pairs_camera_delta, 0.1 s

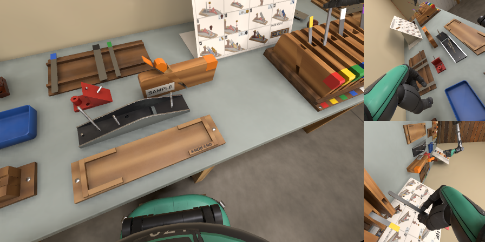R 382 -298 408, -30 -29 91, -93 32 -20, 0, tips 16 37 124, 16 57 126, 7 44 68, -10 41 61, -22 40 55. L -459 -114 304, -3 47 88, -88 40 -24, 16, tips 15 -25 125, 15 -68 125, 7 -43 74, -10 -41 66, -21 -39 60. Base. Camera 1195, 3 -48 -87

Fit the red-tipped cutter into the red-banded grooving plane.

R: position x=-5 y=-24 z=+26 rotation rx=+0.0 ry=+0.2 rz=+0.0 grip=+1 thumb thumb_x=+1 thumb_y=+4 thumb_z=-1 index index_x=+1 index_y=-4 index_z=-1 middle middle_x=+0 middle_y=+0 middle_z=+1 ring ring_x=+0 ring_y=+0 ring_z=+0 little little_x=+1 little_y=+0 little_z=+1 | L: position x=+0 y=+0 z=+0 rotation rx=+0.0 ry=+0.0 rz=+0.0 grip=-1 thumb thumb_x=+0 thumb_y=+1 thumb_z=+0 index index_x=+0 index_y=+0 index_z=+0 middle middle_x=+0 middle_y=+0 middle_z=+0 ring ring_x=+0 ring_y=+0 ring_z=-1 little little_x=+0 little_y=+0 little_z=+0 | base forward=+0 left=+0 turn_left=+0.0
